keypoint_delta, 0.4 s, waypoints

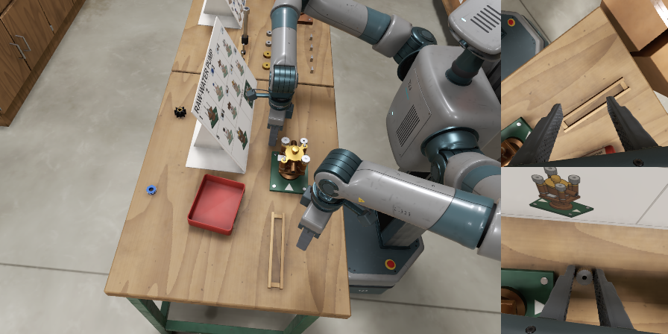R 129 925 739, 0 100 0, 17 0 99, 31. L 186 773 336, 0 100 0, -52 0 -85, 69. Base. Camera 944, 5 83 55, 100 -6 0

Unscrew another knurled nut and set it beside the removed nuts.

R501406491468501514534500487 L500500500 B500500500
